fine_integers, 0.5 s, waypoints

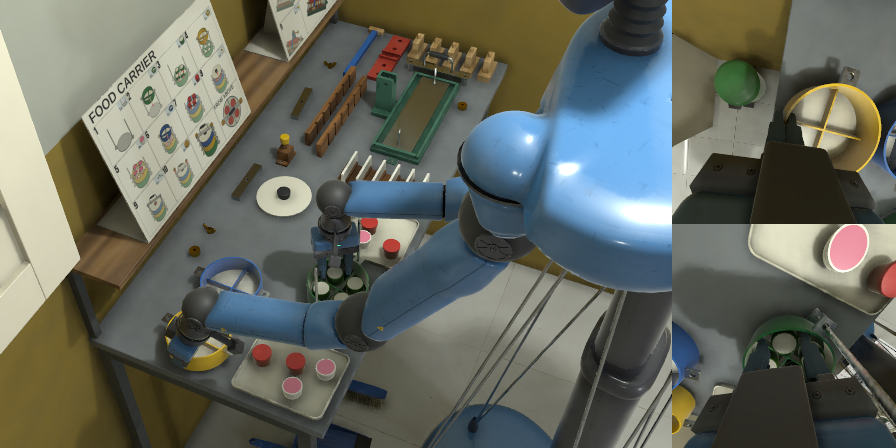R 491 -14 871, 0 0 -100, -73 -69 0, 45. L 628 342 865, 34 5 -94, 15 -99 0, 6. Base. Camera -142 965 2315, 36 -56 -74, -84 -54 0
49110,-1386,87085,28834,-12405,73,4523,62784,34157,86540,-30570,-2309,-5395,580,0,0,0

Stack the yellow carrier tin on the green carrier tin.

51614,-3825,93142,28835,-12405,75,5423,62673,32898,92645,-30709,-1523,-5446,20,-2,6,1
